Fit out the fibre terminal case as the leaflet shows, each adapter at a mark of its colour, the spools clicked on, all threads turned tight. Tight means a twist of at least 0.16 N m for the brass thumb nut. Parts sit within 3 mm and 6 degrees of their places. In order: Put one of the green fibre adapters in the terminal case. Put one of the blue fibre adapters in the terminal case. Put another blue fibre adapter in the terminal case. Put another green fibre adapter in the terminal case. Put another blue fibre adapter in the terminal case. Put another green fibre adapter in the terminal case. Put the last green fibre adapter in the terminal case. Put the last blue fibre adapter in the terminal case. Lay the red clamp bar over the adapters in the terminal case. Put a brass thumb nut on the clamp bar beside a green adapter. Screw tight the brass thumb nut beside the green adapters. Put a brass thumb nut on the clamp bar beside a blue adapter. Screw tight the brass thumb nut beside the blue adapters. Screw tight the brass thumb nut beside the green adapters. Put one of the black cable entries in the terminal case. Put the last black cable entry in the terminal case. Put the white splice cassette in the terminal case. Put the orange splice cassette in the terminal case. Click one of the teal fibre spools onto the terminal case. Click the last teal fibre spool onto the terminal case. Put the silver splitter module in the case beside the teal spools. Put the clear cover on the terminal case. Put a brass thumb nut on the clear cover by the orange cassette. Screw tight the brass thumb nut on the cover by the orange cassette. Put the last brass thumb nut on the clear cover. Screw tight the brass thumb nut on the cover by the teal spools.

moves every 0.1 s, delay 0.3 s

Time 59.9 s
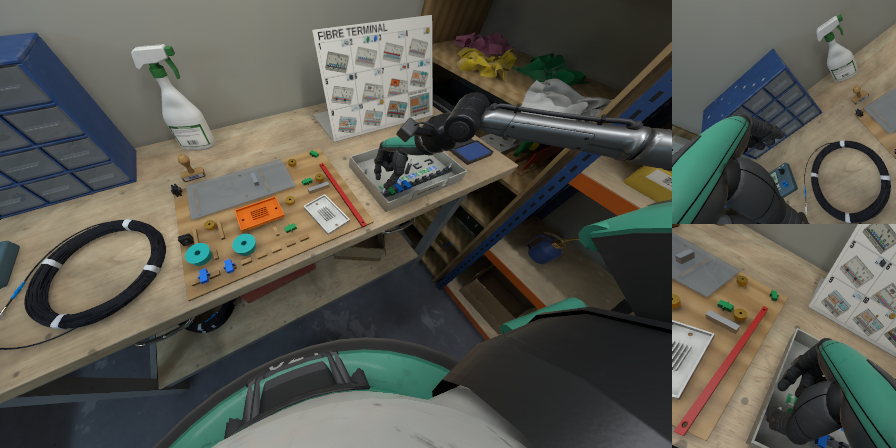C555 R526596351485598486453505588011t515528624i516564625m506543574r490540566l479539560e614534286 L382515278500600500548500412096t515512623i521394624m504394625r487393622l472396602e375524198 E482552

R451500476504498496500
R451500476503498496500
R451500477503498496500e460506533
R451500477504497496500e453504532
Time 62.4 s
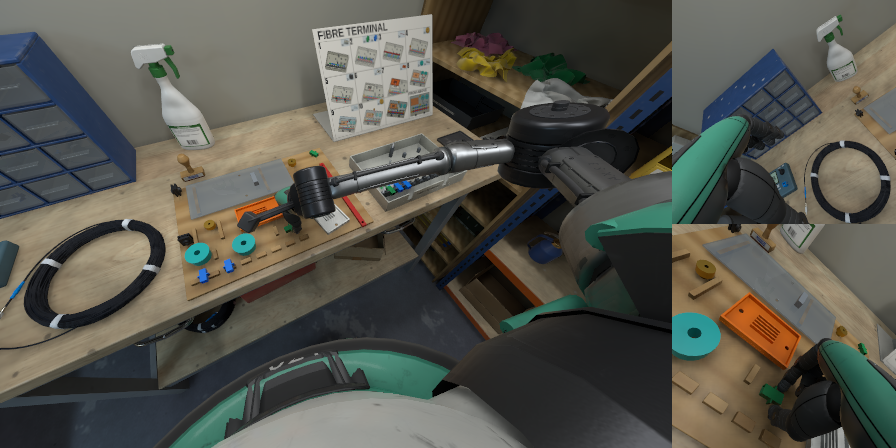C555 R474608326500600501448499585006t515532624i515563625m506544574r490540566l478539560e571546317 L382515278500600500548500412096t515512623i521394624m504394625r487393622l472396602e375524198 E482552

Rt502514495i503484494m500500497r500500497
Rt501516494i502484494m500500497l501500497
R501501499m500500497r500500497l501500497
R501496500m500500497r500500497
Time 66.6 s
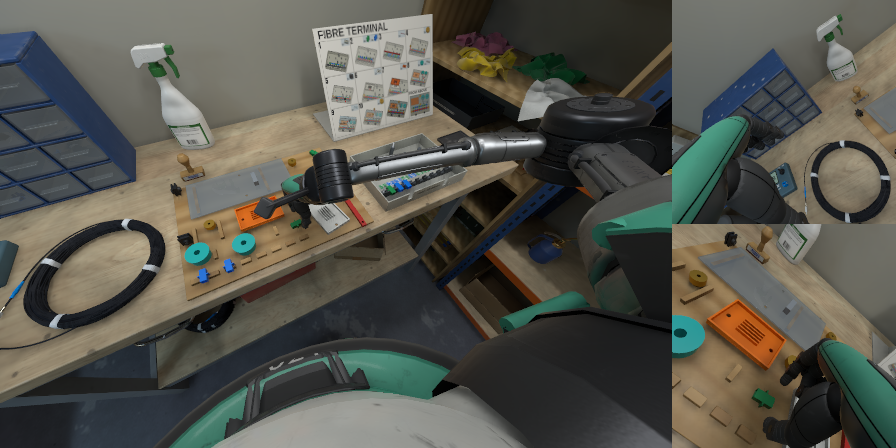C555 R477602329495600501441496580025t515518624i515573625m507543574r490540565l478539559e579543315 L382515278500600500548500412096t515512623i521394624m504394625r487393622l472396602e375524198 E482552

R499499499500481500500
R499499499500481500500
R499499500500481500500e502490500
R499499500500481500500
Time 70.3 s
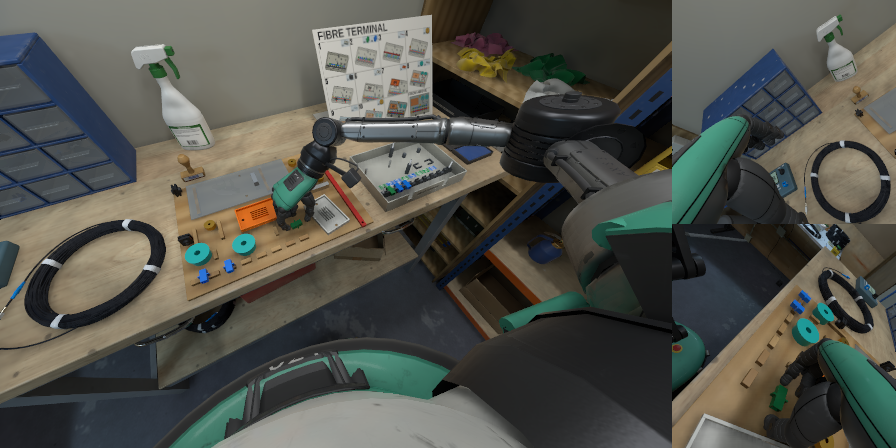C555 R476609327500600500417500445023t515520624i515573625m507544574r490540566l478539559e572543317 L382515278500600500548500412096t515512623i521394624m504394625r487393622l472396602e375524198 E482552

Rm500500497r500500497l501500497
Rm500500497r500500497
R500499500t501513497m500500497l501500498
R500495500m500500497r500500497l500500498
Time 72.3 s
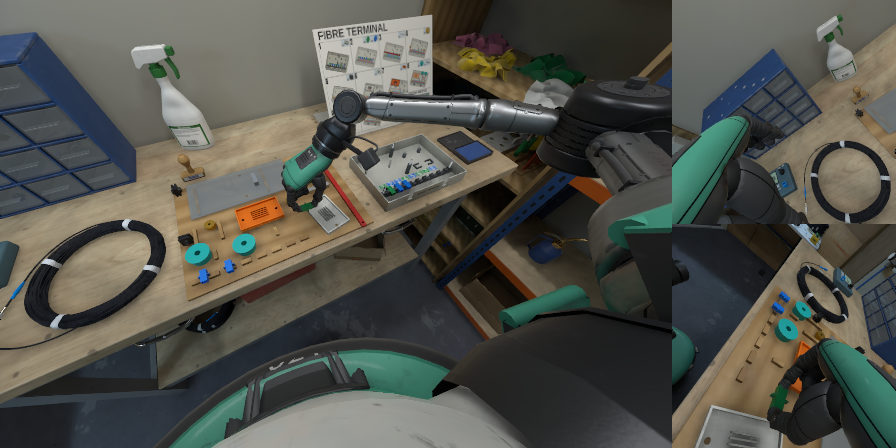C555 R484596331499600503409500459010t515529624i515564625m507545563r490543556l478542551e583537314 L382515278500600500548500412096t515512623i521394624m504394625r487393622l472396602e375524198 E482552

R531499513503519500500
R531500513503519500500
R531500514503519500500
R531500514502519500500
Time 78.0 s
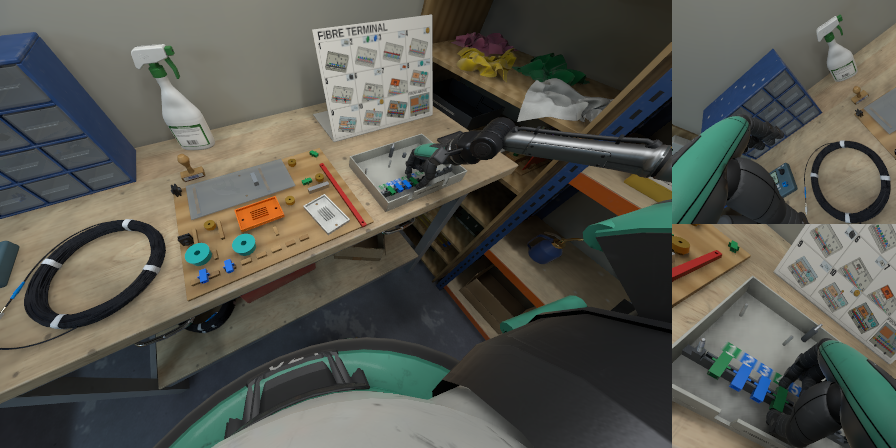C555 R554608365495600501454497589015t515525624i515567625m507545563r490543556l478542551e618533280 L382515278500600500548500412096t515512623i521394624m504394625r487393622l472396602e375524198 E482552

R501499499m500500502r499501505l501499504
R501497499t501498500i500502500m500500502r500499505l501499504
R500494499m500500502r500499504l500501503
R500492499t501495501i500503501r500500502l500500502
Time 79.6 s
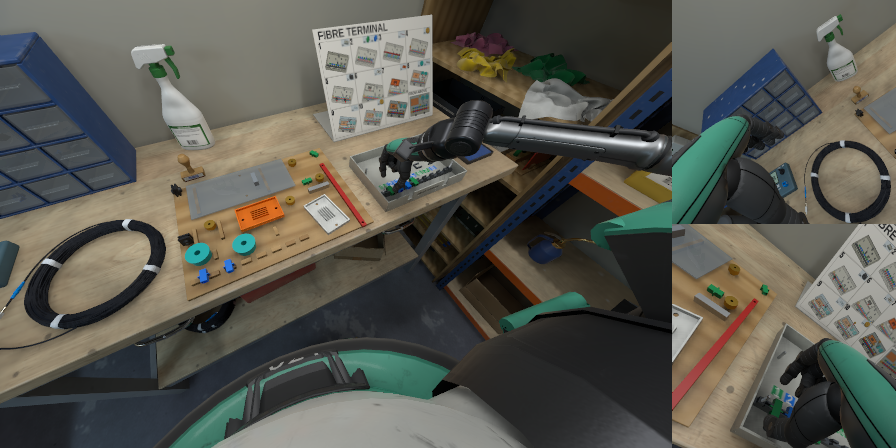C555 R533595352496600501455497589024t515520625i515573625m506543574r490540566l479539560e615533284 L382515278500600500548500412096t515512623i521394624m504394625r487393622l472396602e375524198 E482552

R450500470
R450500471
R450500471e454507535
R450500471500499499500e448504534
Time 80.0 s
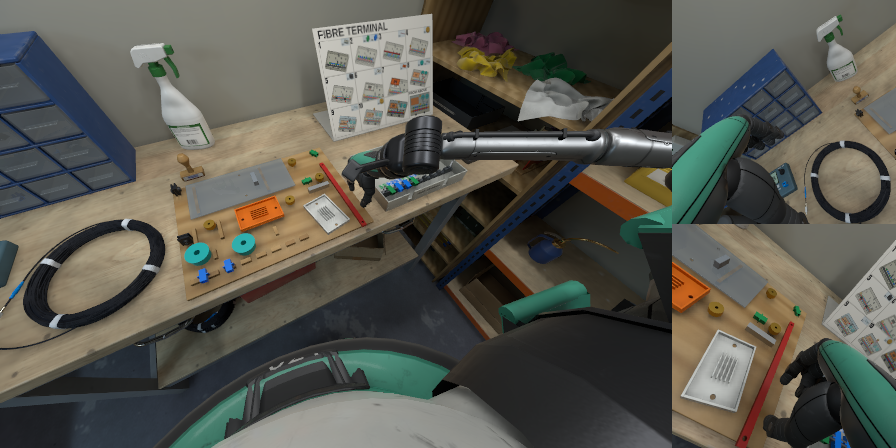C555 R512595339497600501454498589024t515520625i515573625m506543574r490540566l479539560e606534297 L382515278500600500548500412096t515512623i521394624m504394625r487393622l472396602e375524198 E482552

R450500471
R450500471500500499500
R450499471500500499500
R450500471e437506513
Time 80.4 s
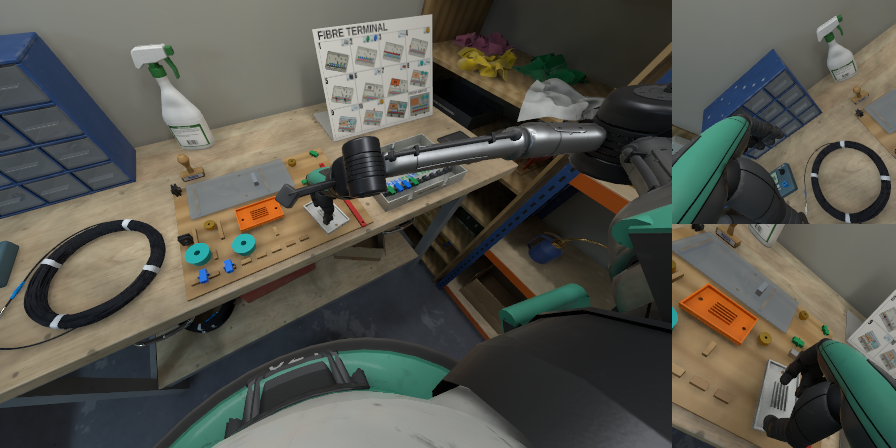C555 R489595325498600501454498589024t515520625i515573625m506543574r490540566l479539560e587537312 L382515278500600500548500412096t515512623i521394624m504394625r487393622l472396602e375524198 E482552

R450500471e437504507
R450500471500500500500e439505502
R451502471e440507496
R458506475500500499500e450508493
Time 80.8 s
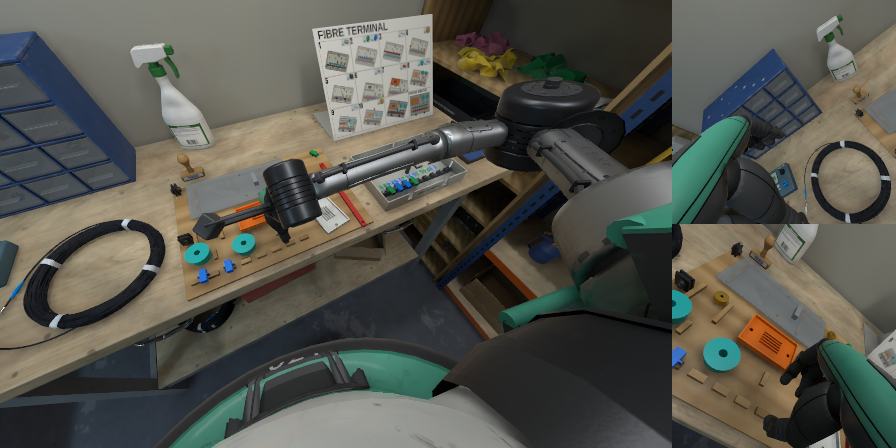C555 R468596313499600501454499589024t515520625i515573625m506543574r490540566l479539560e561541320 L382515278500600500548500412096t515512623i521394624m504394625r487393622l472396602e375524198 E482552

R469512482e463508491
R482513489
R493507496
hold
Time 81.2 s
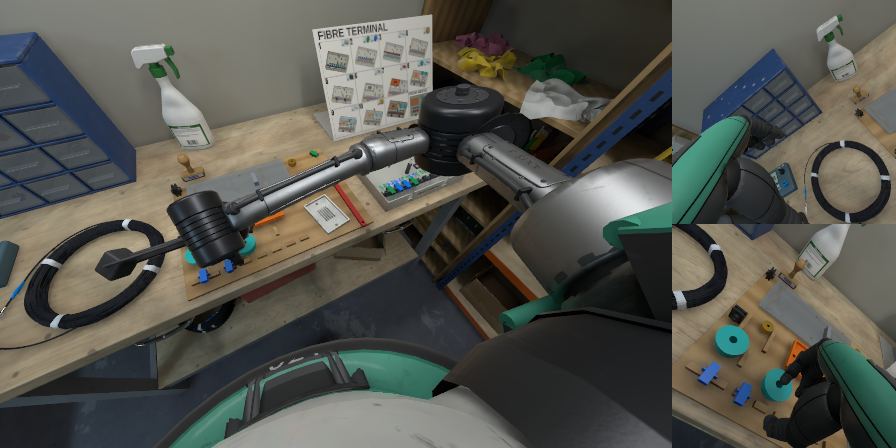C555 R450596302500600500454499589024t515520625i515573625m506543574r490540566l479539560e536543318 L382515278500600500548500412096t515512623i521394624m504394625r487393622l472396602e375524198 E482552

hold
hold
R499507499500499500500
R499514499
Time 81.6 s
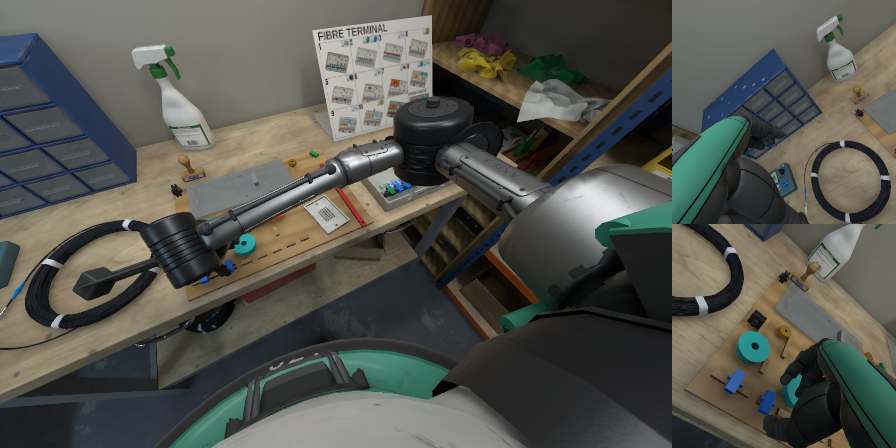C555 R443600298500600501454500589024t515520625i515573625m506543574r490540566l479539560e531545316 L382515278500600500548500412096t515512623i521394624m504394625r487393622l472396602e375524198 E482552

R500517499
R500514500
R500508500
hold
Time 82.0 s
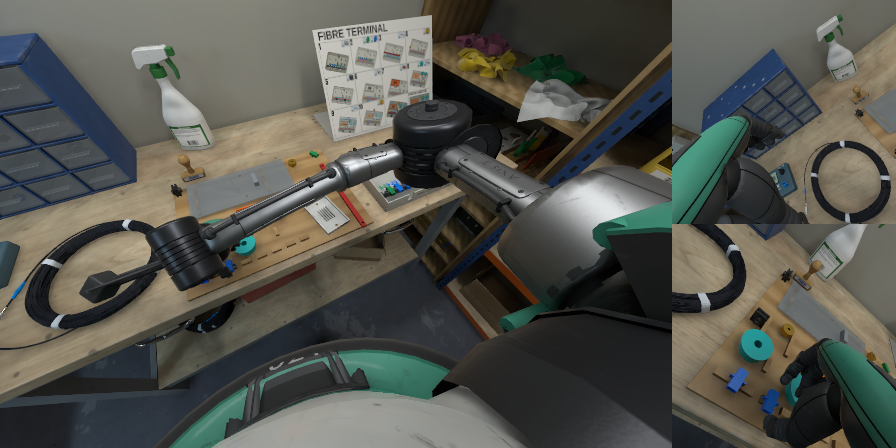C555 R443603298500600500453500588024t515520625i515573625m506543574r490540566l479539560e531547316 L382515278500600500548500412096t515512623i521394624m504394625r487393622l472396602e375524198 E482552

hold
Rt500505499i500498500
Rt500507499i500493500
Ri500489500
hold
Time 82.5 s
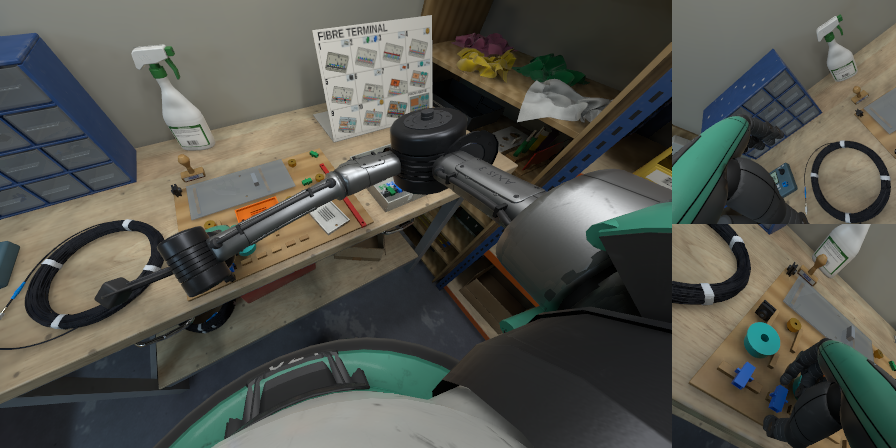C555 R443607298500600501453500588024t515520625i515573625m506543574r490540566l479539560e531549315 L382515278500600500548500412096t515512623i521394624m504394625r487393622l472396602e375524198 E482552

Rt500503500i500496500
Rt500501500i500498499
Rt500508498i501492497m500500498r500500498l500501498
Rt501514496i502486495m500500497r500500497l501500497
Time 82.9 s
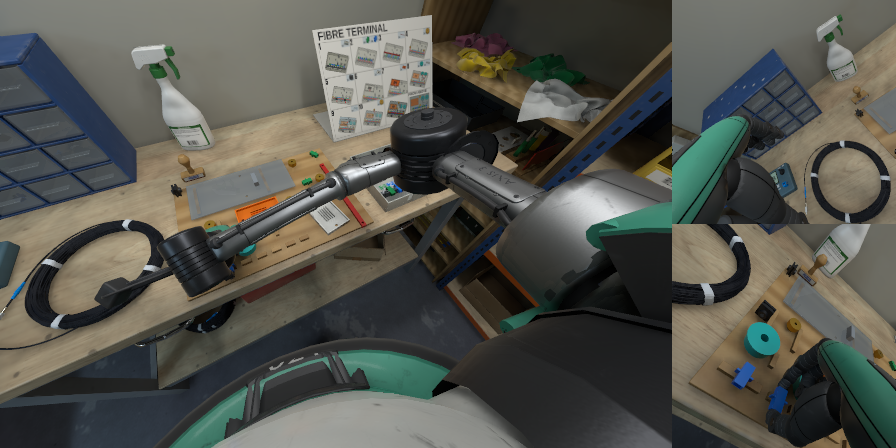C555 R443607298500600501453500588013t515525624i515565626m506543574r490540566l479539560e531549315 L382515278500600500548500412096t515512623i521394624m504394625r487393622l472396602e375524198 E482552

R500499500t501516496i502485496m500500497
R500494500m500500497r500500497l501501497
R500489500t501515496i502486496m500500497r500500497l501500497
R500487500m500500497
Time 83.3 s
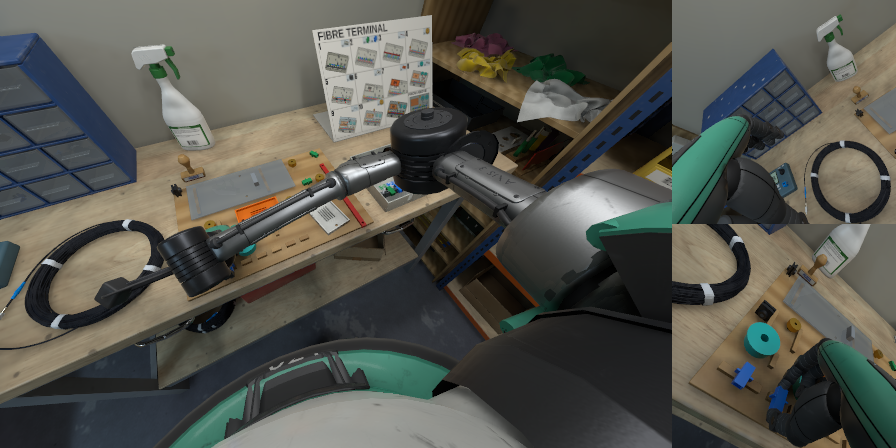C555 R443607298500600501453500588011t515527624i515563624m506543572r490540564l479539558e531549315 L382515278500600500548500412096t515512623i521394624m504394625r487393622l472396602e375524198 E482552

R501488500m500500497r500500497l500500498
R501492500
Rm500500497r500501497l500501498
R500499500
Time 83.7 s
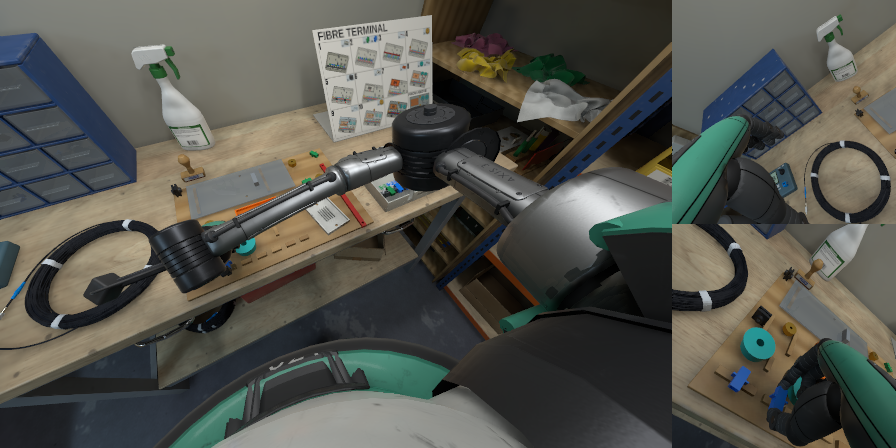C555 R443604298500600501453500588010t515528624i515563625m507543569r490540561l479539555e531548316 L382515278500600500548500412096t515512623i521394624m504394625r487393622l472396602e375524198 E482552

Rm500500497l500501498
R501498500r499501499e501496502
R508491504e507492504
R517483510500500499500m500501498r499501499l500501499e517489507
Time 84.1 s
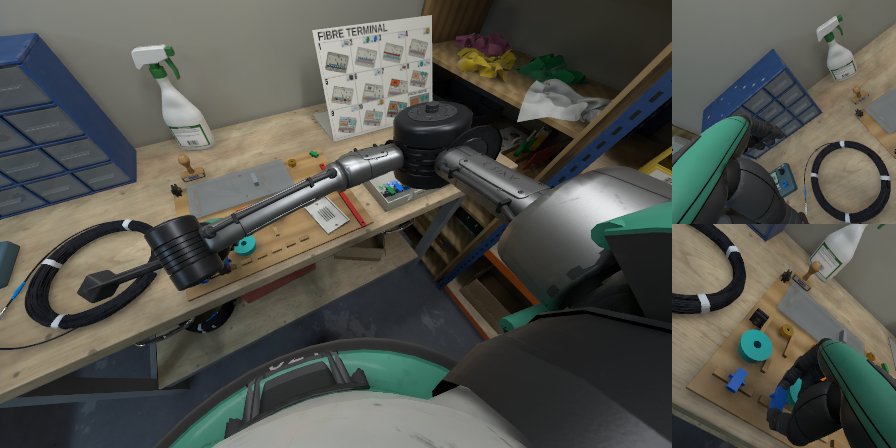C555 R443602298500600500453500588010t515528624i515563625m507543566r491541558l479540552e531547316 L382515278500600500548500412096t515512623i521394624m504394625r487393622l472396602e375524198 E482552

R530484518501500498500e532488509
R541491524501500498500e544490508
R548497527502500497500m500501500r500502499e551491506
R549499527502500497500e553492502
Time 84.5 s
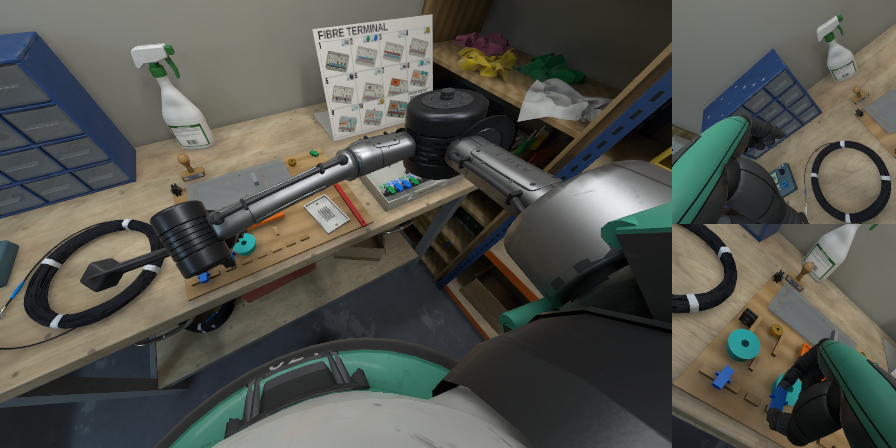C555 R448597301501600501453500588010t515528624i515563625m507544563r490541557l478541551e534544318 L382515278500600500548500412096t515512623i521394624m504394625r487393622l472396602e376524198 E482552

R548500527501500497500e554491498
R547499528501500497500
R548500528502500497500
R548500527502500497500
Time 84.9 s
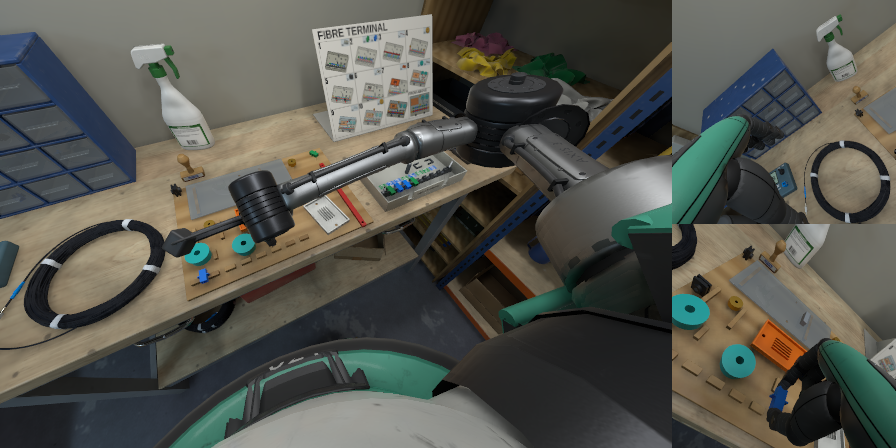C555 R465596311504600503453499588011t515528624i515563625m507545563r490543556l478542551e554540320 L382515278500600500548500412096t515512623i521394624m504394625r487393622l472396602e375524198 E482552

R548500527502500497500
R547500528502500497500e547490478
R547500528502500497500
R547500528502500497500
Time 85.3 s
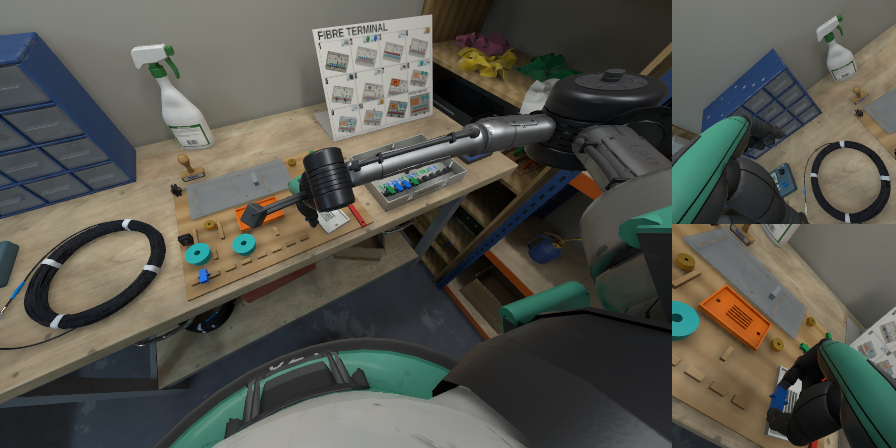C555 R485596323508600506453498588011t515528624i515563625m507545563r490543556l478542551e577537316 L382515278500600500548500412096t515512623i521394624m504394625r487393622l472396602e375524198 E482552

R548500528
R548500528502501498500
R548499528502501497500
R547499528502500497500
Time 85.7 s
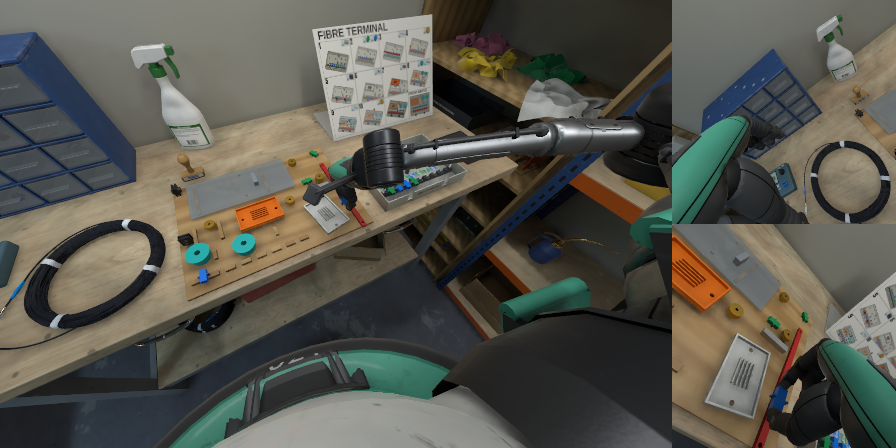C555 R507596336512599509453498588011t515528624i515563625m507545563r490543556l478542551e596534306 L382515278500600500548500412096t515512623i521394624m504394625r487393622l472396602e375524198 E482552

R547500528502500497500
R548500528502500497500
R548500528502500498500
R548500528503500498500
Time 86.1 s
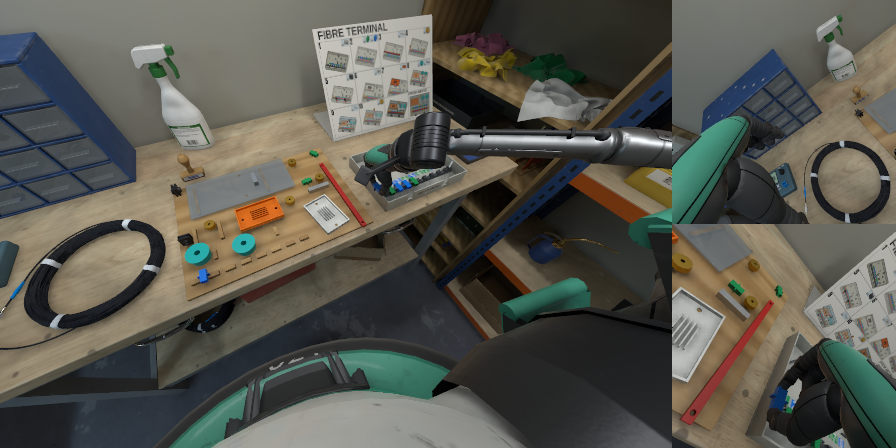C555 R527596349516598511453498588011t515528624i515563625m507545563r490543556l478542551e609533293 L382515278500600500548500412096t515512623i521394624m504394625r487393622l472396602e375524198 E482552

R547503527503500497500
R543507525
R532514519501500498500
R520519511
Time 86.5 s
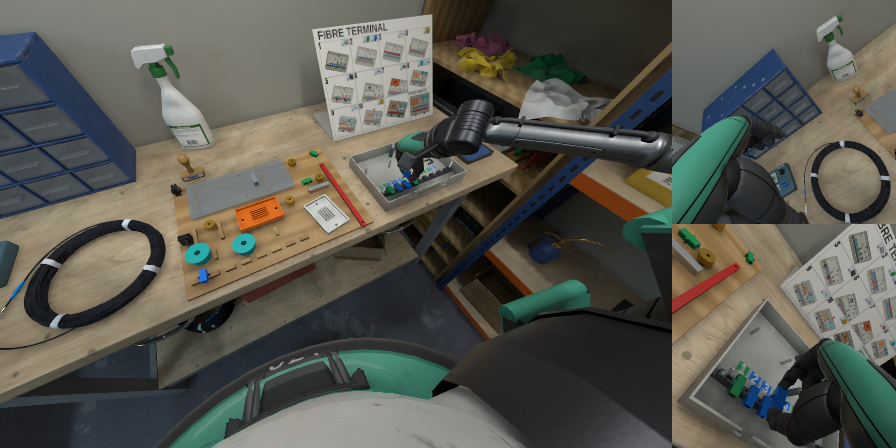C555 R547596361520597514453497588011t515528624i515563625m507545563r490543556l478542551e616532283 L382515278500600500548500412096t515512623i521394624m504394625r487393622l472396602e375524198 E482552

R508515505
hold
hold
hold
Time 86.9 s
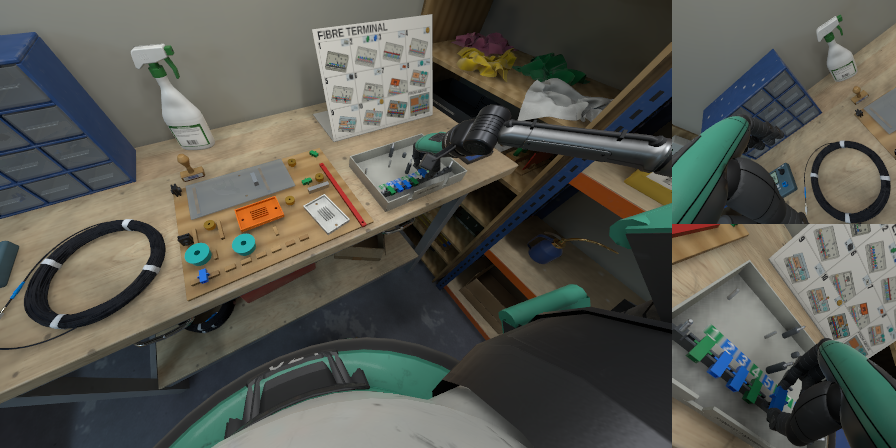C555 R559602368522596515453497588011t515528624i515563625m507545563r490543556l478542551e617532280 L382515278500600500548500412096t515512623i521394624m504394625r487393622l472396602e375524198 E482552

hold
R501503500501501500500
R501506500
R501506499501500500500
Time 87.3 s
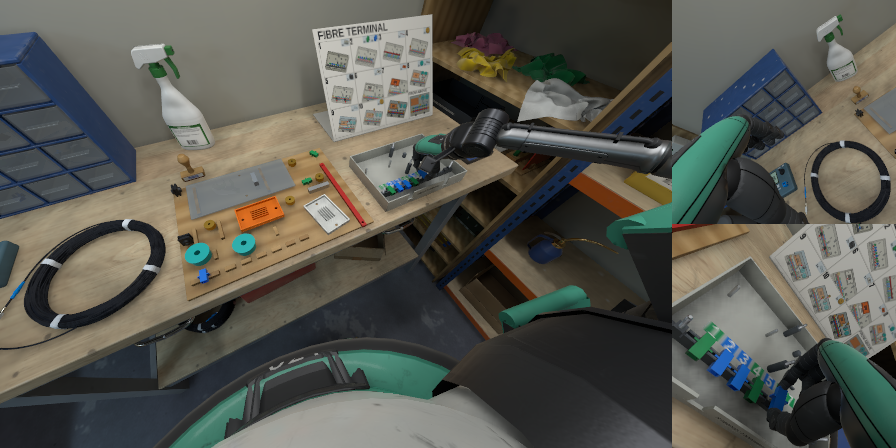C555 R559603368522596515453497588011t515528624i515563625m507545563r490543556l478542551e617533280 L382515278500600500548500412096t515512623i521394624m504394625r487393622l472396602e375524198 E482552

R500503500
R500502500
R499501501
hold
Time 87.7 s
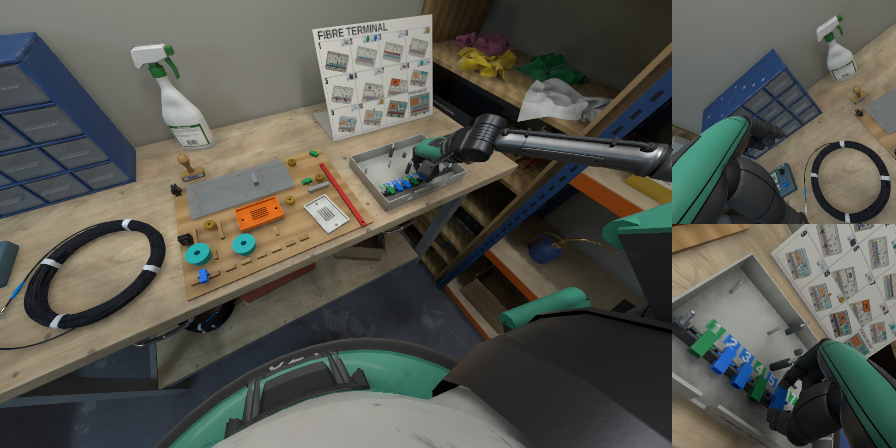C555 R560604368522596516453496588011t515528624i515563625m507545563r490543556l478542551e617533280 L382515278500600500548500412096t515512623i521394624m504394625r487393622l472396602e375524198 E482552

hold
R501501500499500501500
R501501499499500502500
R501501499499500503500
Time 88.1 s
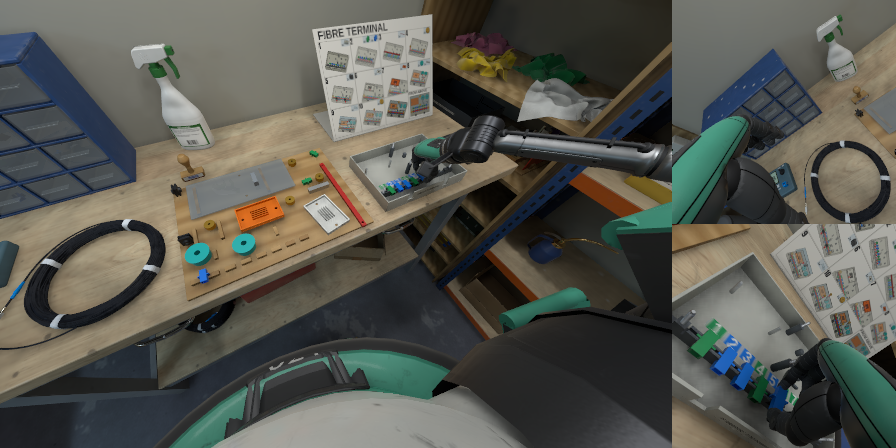C555 R559605368522596516453496588011t515528624i515563625m507545563r490543556l478542551e617533281 L382515278500600500548500412096t515512623i521394624m504394625r487393622l472396602e375524198 E482552

R501500500498500504500
R501500501496500507500
R501500502496500509500
R501500501497501508500
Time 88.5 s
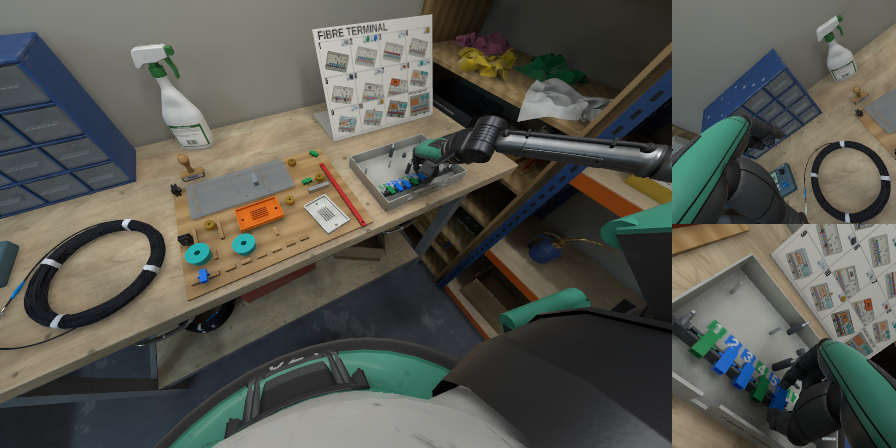C555 R559605368519597515453496588011t515528624i515563625m507545563r490543556l478542551e617533280 L382515278500600500548500412096t515512623i521394624m504394625r487393622l472396602e375524198 E482552

R502501500497501506500
R502502500497500506500
R502503501497500506500
R502503501497500506500
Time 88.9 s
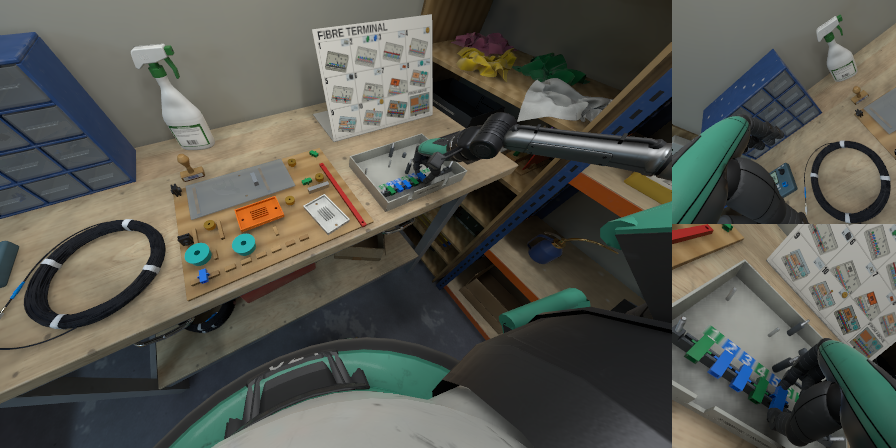C555 R559606368510599510454496589011t515528624i515563625m507545563r490543556l478542551e618533279 L382515278500600500548500412096t515512623i521394624m504394625r487393622l472396602e375524198 E482552

R502503501497500506500
R501502501498500504500
hold
hold
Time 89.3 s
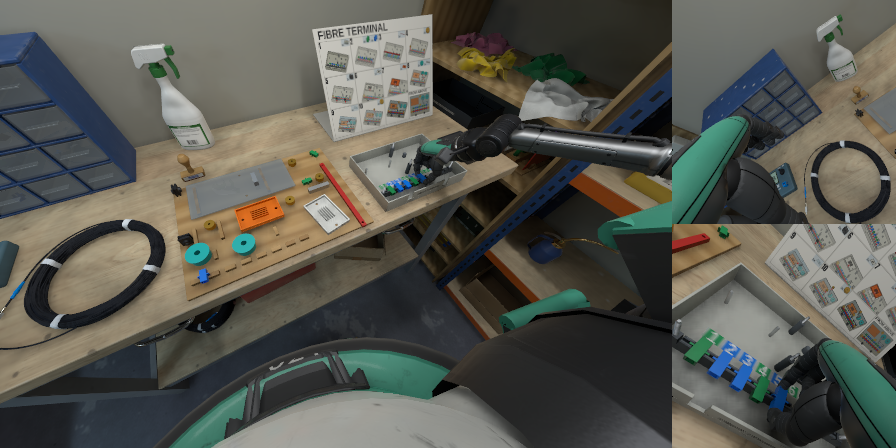C555 R560607368501600505454496589011t515528624i515563625m507545563r490543556l478542551e618533279 L382515278500600500548500412096t515512623i521394624m504394625r487393622l472396602e375524198 E482552

hold
R500500500t501507498i501493498
Rt501500500i500499500
Rt500499500i500501500
Rt500499500i500502500
Rt499498500i500502500
